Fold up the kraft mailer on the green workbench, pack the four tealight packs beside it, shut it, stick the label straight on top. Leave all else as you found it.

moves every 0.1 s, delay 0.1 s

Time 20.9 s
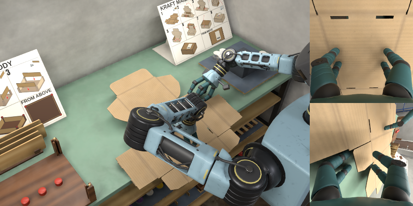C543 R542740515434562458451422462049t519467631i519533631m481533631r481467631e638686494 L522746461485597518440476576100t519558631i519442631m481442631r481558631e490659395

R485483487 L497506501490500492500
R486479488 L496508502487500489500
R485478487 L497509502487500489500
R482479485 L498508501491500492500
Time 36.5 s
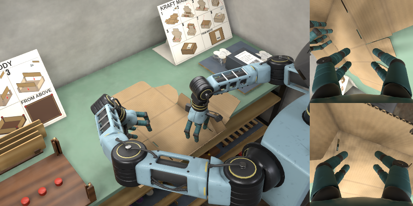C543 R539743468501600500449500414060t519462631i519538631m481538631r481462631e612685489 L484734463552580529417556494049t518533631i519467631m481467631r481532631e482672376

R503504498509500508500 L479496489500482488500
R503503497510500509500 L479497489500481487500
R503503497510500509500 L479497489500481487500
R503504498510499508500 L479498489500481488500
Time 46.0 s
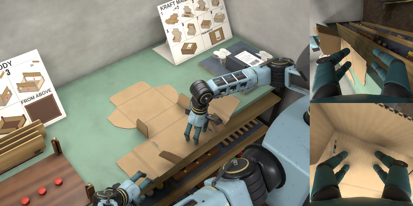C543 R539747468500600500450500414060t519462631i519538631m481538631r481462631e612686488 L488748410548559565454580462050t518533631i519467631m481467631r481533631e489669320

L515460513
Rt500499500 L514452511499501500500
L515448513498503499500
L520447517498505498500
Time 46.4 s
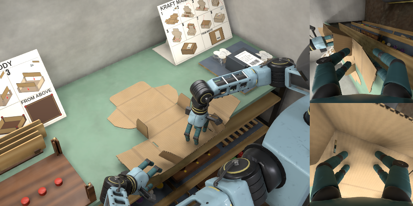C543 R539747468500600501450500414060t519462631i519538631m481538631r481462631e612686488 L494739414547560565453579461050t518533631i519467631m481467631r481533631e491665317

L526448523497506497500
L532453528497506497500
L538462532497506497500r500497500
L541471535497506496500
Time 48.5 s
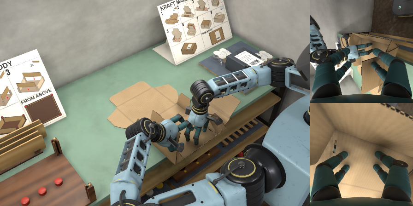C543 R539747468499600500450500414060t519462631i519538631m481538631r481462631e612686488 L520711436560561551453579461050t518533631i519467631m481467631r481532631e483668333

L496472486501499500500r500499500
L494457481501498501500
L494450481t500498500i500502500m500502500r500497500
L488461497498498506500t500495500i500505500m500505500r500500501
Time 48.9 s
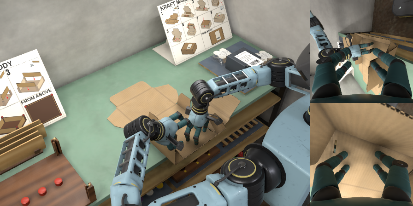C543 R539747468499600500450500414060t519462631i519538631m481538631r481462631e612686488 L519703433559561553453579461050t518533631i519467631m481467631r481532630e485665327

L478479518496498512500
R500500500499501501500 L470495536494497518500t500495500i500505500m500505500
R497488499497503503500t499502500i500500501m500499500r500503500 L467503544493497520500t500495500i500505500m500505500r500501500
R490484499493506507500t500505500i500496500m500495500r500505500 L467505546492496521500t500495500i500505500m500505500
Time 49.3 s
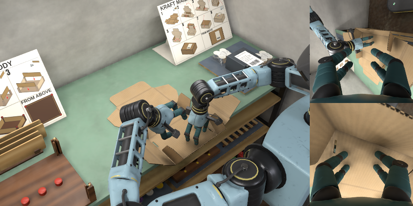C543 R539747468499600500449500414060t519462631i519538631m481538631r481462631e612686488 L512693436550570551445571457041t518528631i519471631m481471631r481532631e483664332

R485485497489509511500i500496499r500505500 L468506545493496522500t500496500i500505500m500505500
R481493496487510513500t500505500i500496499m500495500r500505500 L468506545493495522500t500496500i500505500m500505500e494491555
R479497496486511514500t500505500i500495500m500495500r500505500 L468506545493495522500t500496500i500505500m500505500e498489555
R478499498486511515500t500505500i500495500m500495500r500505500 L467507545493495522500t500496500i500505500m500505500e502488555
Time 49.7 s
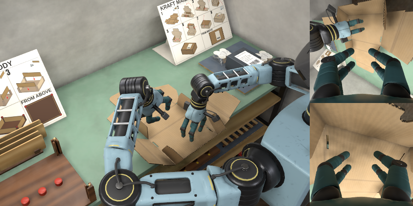C543 R533742467488599490443485420052t519467631i519535631m481534631r481467631e615687489 L499696452529584545431551449030t518523631i519477631m481477631r481533631e479663352

R478500498486512516500t500505500i500495500m500495500r500505500 L467508545493495523500t500496500i500505500m500505500e506489555
R478499497486512516500t500505500i500495500m500495500r500505500 L467507546493496523500t500496500i500505500m500505500e511488556
R478499496486512515500t500505500i500495500m500494500r500505500 L467507545493496523500t500496500i500505500m500505500
R478500497486511515500t500505500i500495500m500494500r500505500 L467507545493496522500t500496500i500505500m500505500
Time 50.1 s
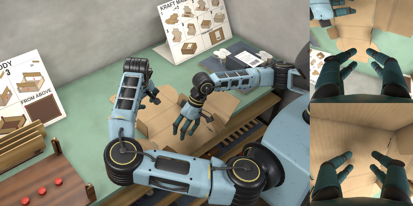C543 R525742466472593478437464431042t518472631i519531631m481529631r481472631e618691488 L488698466507592539424531442020t518518631i519482631m481482631r481533631e480658371

R478499497486511516500t500505500i500495500m500494500r500505500 L467507545493495522500t500496500i500505500m500505500
R478500496486512516500t500505500i500495500m500494500r500505500 L476518533495496517500t500496500i500505500m500505500
R478500496486512516500t500505500i500495500m500494500r500505500 L488533518498498511500t500496500i500505500m500505500
R478500496486512516500t500505500i500495500m500494500r500505500 L496545504t500496500i500505500m500505500
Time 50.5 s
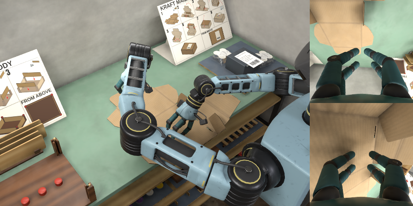C543 R516742464450580467438440450029t518479631i519524631m481522631r481478631e620697486 L475703483481594529423503437008t518513631i519488631m481489631r481533631e488656391

R477499495486512515500t500505500i500495500m500494500r500505500 L499550498t500496500i500505500m500505500
R483500496490509512500t500505500i500495500m500494500r500505500 L500552497t500496500i500505500m500505500
R491500498494505507500t500505500i500495500m500494500r500505500 L502551498t500496500m500503500
Rt500505500i500495500m500494500r500505500 L502539499t500496498i500507497m500506497r500492499
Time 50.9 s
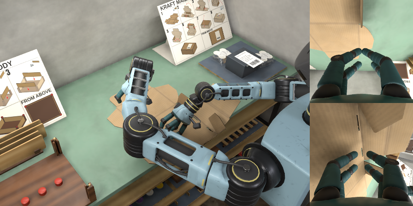C543 R507741463433564463444423469017t518485631i519519631m481515631r481484631e621703482 L473719485476593529423500436000t518508631i519494631m481494631r481533631e489663392

Rt500505500i500495500m500494500r500505500 Lt500498500i500502500m500501500r500499500
Rt500505500i500495500m500494500r500505500 L501506499t500497500r500495500
Rt500505500i500495500m500494500r500505500 Li500502500r500495500
R501504499t500504500i500495500r500505500 L501505499r500495500
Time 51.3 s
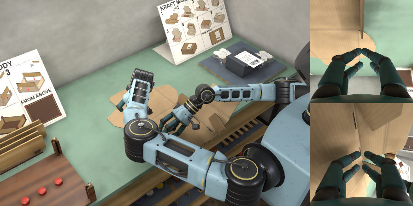C543 R506741463430562463445421472007t518491631i519514631m481509631r481489631e622704481 L474729485476593529423500436000t518507631i519494632m481497630r481529631e489667392

R501511500i500495500r500505500 L501512499r500495500
R501517500i500495500 L502518498r500495500
R501519499t500508496i500488494m500487493r500512494 L502519498r500495500
R501515499t500516491i500477487m500476485r500524486 L502515498r500495500
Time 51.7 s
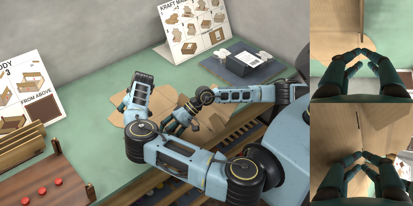C543 R507745463430561463445421472000t518495631i519509632m481506632r481493632e622705480 L474733484476593529423500436000t518506632i519493632m481496631r481523631e489669393

Rt500510496i500486493m500484492r500514493 Lr500495500
Rt500514493i500479488m500477486r500520488 Lr500495500
Rt500523485i500466475m500464472r500532475 Lr500495500
Rm500463472r500532475 Lr500495500
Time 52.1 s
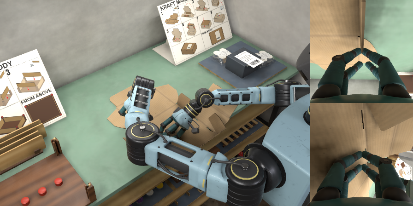C543 R507747463430562464445422471000t518497631i519507631m481506632r481496631e621706480 L474737484476593529423500436000t518506632i519493632m481496631r481517631e490671393

Lr500495500
Rt500523484i500464473m500462470r500534473 Lr500495500
Ri500464472m500461469r500534472 Lr500495500
L499499499r500495500
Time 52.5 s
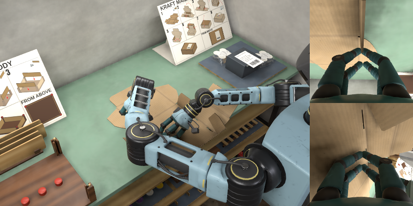C543 R507747463431563464445422470000t518498630i519507631m481506632r481497631e621706480 L474737484476593529423500436000t518506632i519493632m481496631r481512631e490671393

Rt500524483i500463471m500461468r500534471 Lr500495500
Lr500494500
Rm500460467 L500500500t500496498i500507497m500504498r500496498
Ri500462470r500535470 Lm500505498
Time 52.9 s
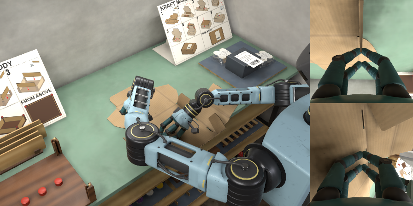C543 R507747463431563464444422470000t518498630i519507631m481506632r481497630e621706480 L474737484476593529423500436000t518506632i519493632m481495631r481508631e489671393

hold
Lt500495498i500507497m500506498r500496498
Li500508497r500495498
L501499499i500507497m500505498
L506496493501500501500t500496498
L511493488502500502500i500506497
L513487485503500503500
L513484485503500503500m500505497
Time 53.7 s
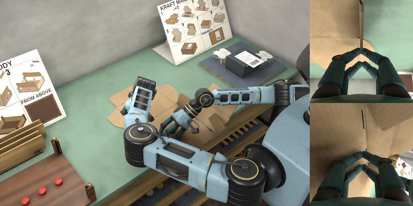C543 R507747463431563464444422471000t518498630i519507631m481506632r481497630e621706480 L476735482475592530423500436000t518506631i519494632m481496631r481509631e488670390

L514483485504500503500t500491495i500515492m500514492r500486493e491489484
L515484484504500503500t500481488i500530479m500529479r500471481e491488482
Re500502498 L516485483504500503500t501472480i500541464m500539465r500460467
L517488481504500503500i500540464
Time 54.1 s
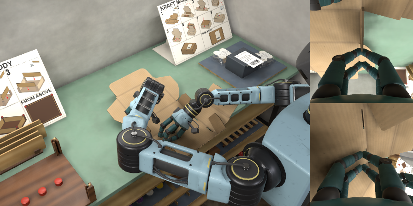C543 R507747463431563464444422471000t518498630i519507631m481506632r481497630e621705480 L480729477471589535423500436000t518503630i519495631m481497630r481508631e484666383

Ri500463470 L518491481504500503500m500538466
L519494480504500503500i500541464
L519497480504500503500m500538466
L519500479504500503500
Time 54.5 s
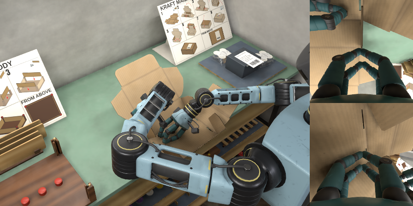C543 R507747463431563464444422471000t518498630i519507631m481506632r481497630e621705480 L486725471467585540423500436000t518503629i519495631m481498630r481507630e482664377

L519503479504500504500i500542463
L519506479503500504500
L519509480503500504500e498521486
L516511481503500503500e500532485
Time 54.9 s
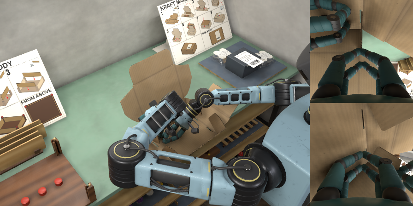C543 R507747463431563464444422470000t518498630i519507631m481506632r481497630e621705480 L492725464463581545423500436000t518503629i519494632m481498630r481507630e480665371

L510510487t500474483i500541466m500536469r500463470e501529488
L504509494t500478486i500537472m500533475r500467476
Lt501481489i500533477m500528480r500471481
Lt501485492i500528483m500523485r500476486
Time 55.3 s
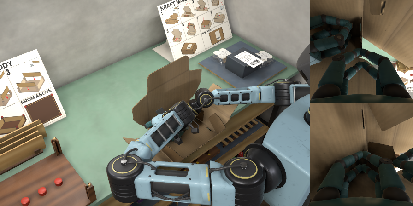C543 R507747463431563464444422470000t518498630i519507631m481506632r481497630e621705480 L497727458461579548423500436000t518503629i519494632m481498630r481507630e480673367

Lt501488495i500522488m500518490r500482491
Lt501492497i500517492m500512494r500488494
Lt501495499i500512495m500508497r500492497
R504504499t500522485i500465474m500463471r500532474
R518494503500500500500t500518489i500471481m500468478r500527481
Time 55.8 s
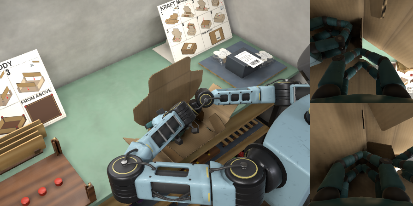C543 R507747463431563464445422470000t518498630i519507631m481506632r481497630e620705480 L497727458461579547423500436000t518503630i519493633m481497631r481508631e480674367

R533482507501499497500t500515491i500474484m500471482r500523484 Li500513494
R540467511505498492500t500505495i500485490m500483489r500512491 Li500514493m500509495
R539459513509496486500t500487500i500506498m500506497r500491498 Li500513494m500508496
R536457513513495481500t500479501i500519500m500520499r500478500
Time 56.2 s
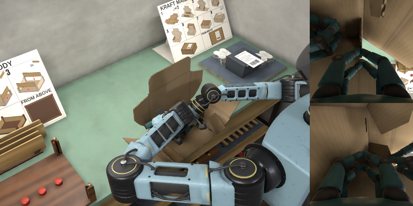C543 R514743465433565465443424469000t518497630i519507631m481506632r481496631e628702484 L497727458461579547423500436000t518502630i519493633m481497631r481509631e480673367

R535458513514494478500t500479502i500521502m500521501r500479502
R534463515515494477500t500486501r500484502
R534470518515494476500
R534478520515494476500i500503500r500497500
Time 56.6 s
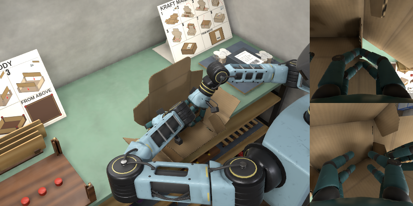C543 R529728470454585474429447454034t518475631i519525631m481524631r481476631e630690492 L497727459461579547423500436000t518501630i519492633m481497631r481509631e480673367

R534484521515494476500
R534488522515494476500
R533494521514494477500
R526509518512495481500
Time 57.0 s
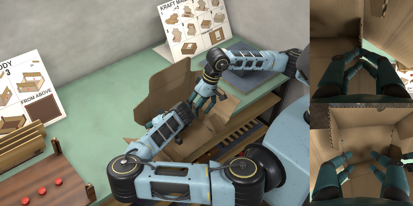C543 R541722478481597488422478442039t518473631i519528631m481527631r481473631e627680495 L497727459461579547423500436000t518502630i519491633m481497631r481509631e480673367

R519525513509497486500
R510534507
R505535503
R502532501
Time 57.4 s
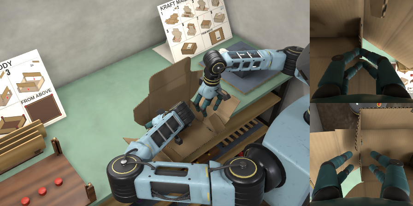C543 R549728483499600499423499437039t518473631i519528631m481527631r481473631e625679495 L497727459461579547423500436000t518502630i519491633m481497631r481509631e480673367

R501528499t500505500i500495500m500494500r500505500
R500518499
Rt500505500i500495500m500494500r500505500
Rt500505500i500495500m500494500r500505500
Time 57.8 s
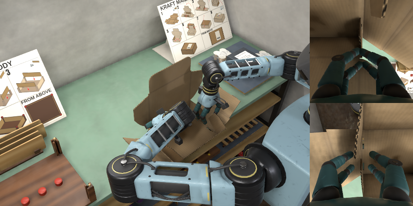C543 R549738483500600500423500437032t518476631i519525631m481523631r481476631e625683494 L497727459461579547423500436000t518502630i519491633m481497631r481509631e480673367

Rt500505500i500495500m500494500r500505500
Rt500505500i500495500m500494500r500505500
Rt500505500i500495500m500494500r500505500
Rt500505500i500495500m500494500r500505500
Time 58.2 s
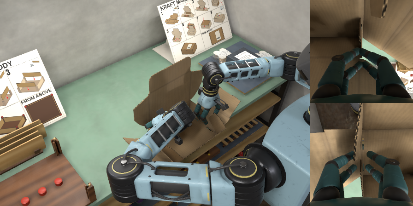C543 R549739483500600500423500437022t518481631i519520631m481517631r481481631e625683494 L497727459461579547423500436000t518502630i519491633m481497631r481509631e480673367

Rt500505500i500495500m500494500r500505500
Rt500505500i500495500m500494500r500505500
Rt500505500i500495500m500494500r500505500
Rt500505500i500495500m500494500r500505500
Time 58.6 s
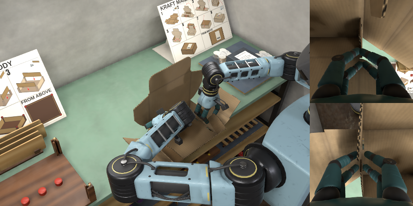C543 R549739483500600500423500437011t518487631i519514631m481511631r481486631e625683494 L497727459461579547423500436000t518502630i519491633m481497631r481509631e480673367

Rt500505500i500495500r500505500
Rt500505500i500495500m500499500r500501500
Rt500501500i500499500m500497499r500502499
Rt500504498i500494497m500491496r500508497
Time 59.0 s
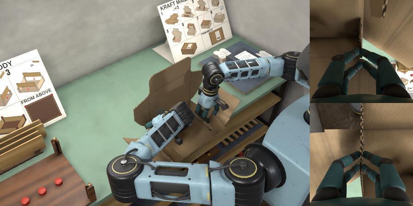C543 R549739483500600500423500437000t518493632i519509632m481507632r481490632e625683494 L497727458461579547423500436000t518502630i519491633m481497631r481509631e480673367

Rt500507496i500489494m500486493r500513494
Rt500509495i500486493m500485492r500515493
Rt500508496i500487494
hold
Rm500486493
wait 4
R500500501
hold
hold
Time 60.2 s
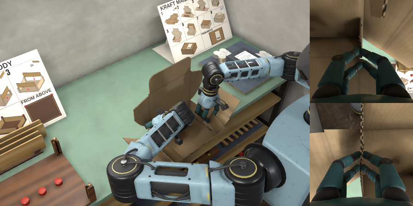C543 R549739484500600500423500437000t518494631i519508631m481505631r481491631e625683494 L497727458461579547423500436000t518502630i519491633m481497631r481509631e480673367

R501499500
hold
hold
hold
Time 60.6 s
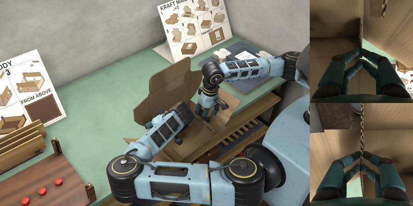C543 R549739484500600500423500437000t518494631i519508631m481505631r481491631e625683494 L497727458461579547423500436000t518502630i519491633m481497631r481509631e480673367

R500500500
R499502500
R498504500
R498505500
R498506500501500500500
R497508501501500501500
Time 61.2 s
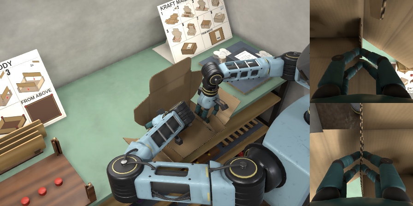C543 R549739484500600500423500437000t518494631i519508631m481505631r481491631e625683493 L497727458461579547423500436000t518502630i519491633m481497631r481509631e480674367

R496511501502500501500
R495512501502500502500
R495512500503499503500
R496510499504499503500
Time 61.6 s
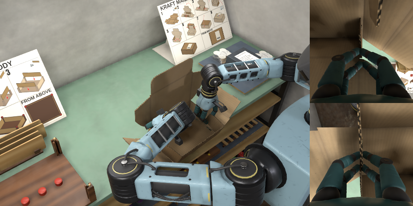C543 R548741484499600502423500437000t518494630i519508631m481505631r481491631e624684493 L497727458461579547423500436000t518502630i519491633m481497631r481509631e480674367

R497510499504500504500
R497510498505500504500
R497510499506500505500t501507497m500488495
R497510498507500505500
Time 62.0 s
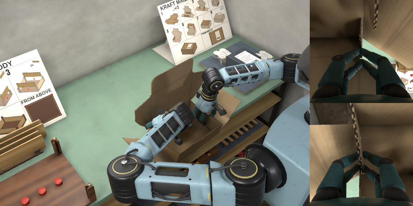C543 R547742484494600507423500436000t518494630i519508631m481504631r481490631e625685493 L497727458461579547423500436000t519502630i519492633m481497631r481509631e480674367

R497510497507500506500
R497509497507500507500
R497509496507500507500
R498508497505500505500
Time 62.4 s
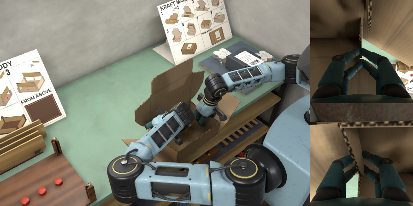C543 R545744483488598516423501437000t518494631i519508631m481504631r481490631e626686493 L497727458461579547423500436000t519502630i519492633m481497631r481509631e480674367

hold
L498503500
hold
hold
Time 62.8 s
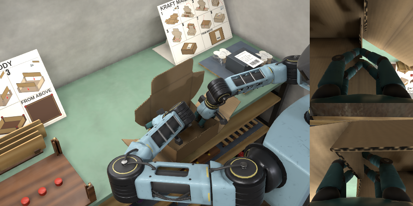C543 R545745483482596522423500437000t519494631i519508631m481504631r481490631e627687493 L497727458461579547423500436000t519502630i519492633m481497631r481509631e480674367

L500488499t500499499i500511495m500505497r500493497
L501471496t500509501i500500497m500494499r500503499
L503454491t500520501i500485499m500482500r500513500
L504450484501501498500t500521501i500481499m500479500r500517500
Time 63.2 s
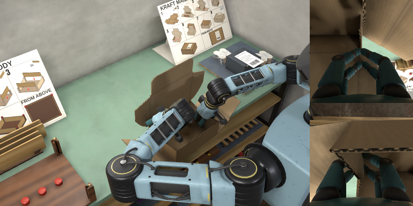C543 R545745483482596522423500437000t519493631i519508631m481504631r481490631e627687493 L497722458461579547423500436000t519507631i519492632m481494631r481510631e480672367

L498461479502503491500t500515500
L490478476503506483500
L484493475504508478500m500496500
L481500475504509477500
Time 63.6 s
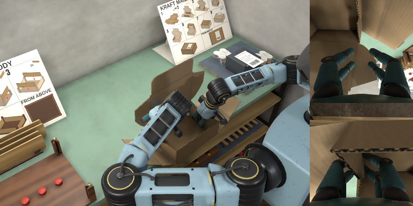C543 R545745483482596522423500436000t519493631i519508631m481504631r481490631e627687493 L496709450473582551421511440034t519526631i519475631m481475631r481525631e479667356

L481502475505510476500
L480503476505510476500
L480502477506509476500
L480503477505509476500
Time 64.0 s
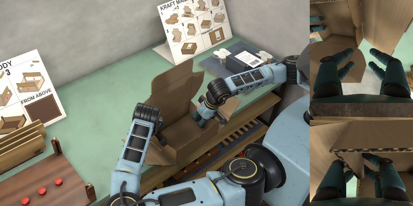C543 R545745483482596522423500437000t519493631i519508631m481504631r481490631e627687493 L491710443500583556421534449036t519526631i519474631m481474631r481526631e481666336

L480503477505509476500
L480504477505509476500
L479505476505509476500
L477509474505509477500
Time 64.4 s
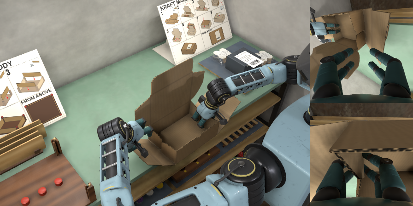C543 R545745483482596522423500437000t519493631i519508631m481504631r481490631e627687493 L484711433533573559431562462036t519526631i519474631m481474631r481526631e485666327

L472517470505508481500
L468527468504506485500
L472540474
L483549484
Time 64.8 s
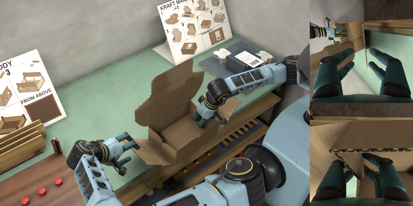C543 R544745483482596522423500437000t519493631i519508631m481504631r481490631e627687493 L474718423554560559444578472036t519526631i519474631m481474631r481526631e485668327

L499548499
L511540509e497509511
L513524510
hold
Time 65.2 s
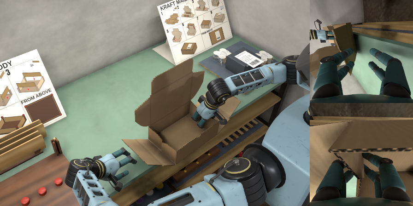C543 R544745483482596522423500437000t519493631i519508631m481504631r481490631e627687493 L473732422555559559446579472036t519526631i519474631m481474631r481526631e484672331

L503502501
hold
hold
L508491507500500500500t500502500i500498500m500498500r500502500
L516482514
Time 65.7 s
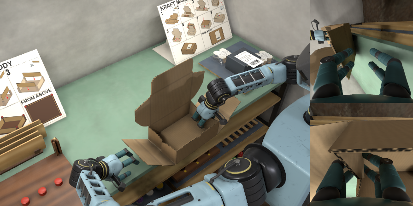C543 R544745483482596522423500436000t519493631i519508631m481504631r481490631e627687493 L475735423555559559445579472036t519526631i519474631m481474631r481526631e484673332

L522476519501501500500i500498500m500498500
L523474520
L523474520
L524475520t500504500i500495500m500495500r500504500
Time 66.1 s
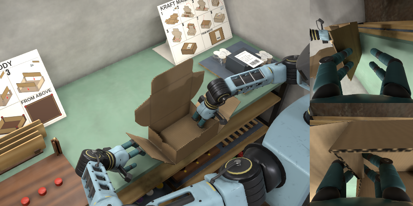C543 R544745483482596522423500436000t519493631i519508631m481504631r481490631e627687493 L481728428555559559445579473039t519528631i519472631m481473631r481528631e484671331

Ri500487493m500489494 L525480521499501503500
L527484523497501506500m500495500
L528487524496501508500m500496500r500502500
L528488524495501509500t500504500i500496500m500493500r500505500
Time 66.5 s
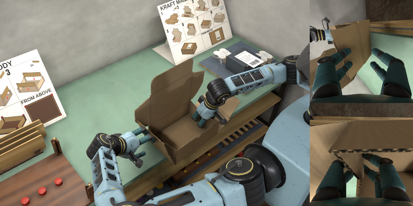C543 R544745483482596522423500436000t519493631i519508630m481504631r481490631e627687493 L488721435554561558443577472046t519531631i519469631m481470631r481530631e483670333

L524492521494502510500m500493500
L519496517492503510500m500492500
L516499515491503511500
L515500514491502511500t500504500i500496500m500491500r500504500
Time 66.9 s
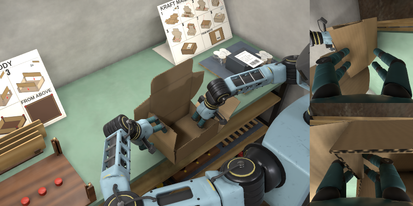C543 R544745483482596522423500437000t519493631i519508630m481505631r481491631e627687493 L498718443547572551433567468054t519535631i519465631m481465631r481535631e481669340

L514502512490501511500m500491500e495494526
L513505510488500510500e496493529
L512507509487499510500m500493500e497493531
L511509508487499510500e498494533
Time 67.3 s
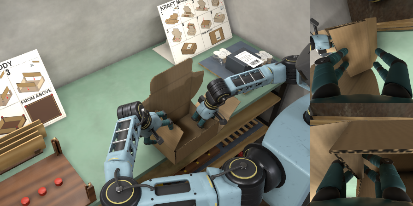C543 R544745483482596522423500437000t519493631i519508630m481505631r481491631e627686493 L502719447538583541425553461060t519538631i519462631m481460631r481538631e479668349

L509510506487498511500
L507510504488497511500m500498501
L505510502489496511500m500502501
L505511502489495510500m500505500
